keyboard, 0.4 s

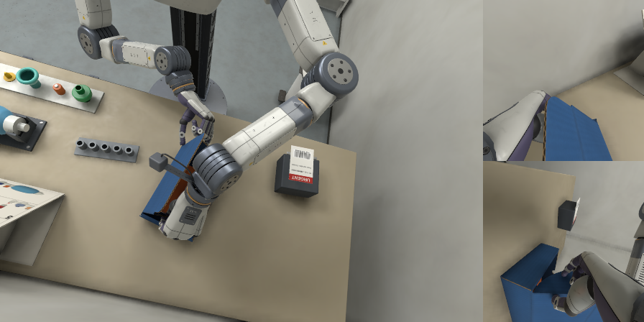R -10 692 277, -21 47 -86, 97 1 -23, 25, tips 15 19 124, 16 75 125, 6 43 74, -10 40 66, -21 39 59. L -56 651 70, -30 94 15, 22 -8 97, 0, tips 15 -40 124, 23 -52 125, 4 -51 125, -10 -43 56, -22 -41 51. Camera 1612, 17 93 32, 98 -18 0

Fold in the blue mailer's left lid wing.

R> d7 f13 s2 e1 z10 thumb 0 -6 0 index 0 8 0 L> d15 f23 s8 i5 j12
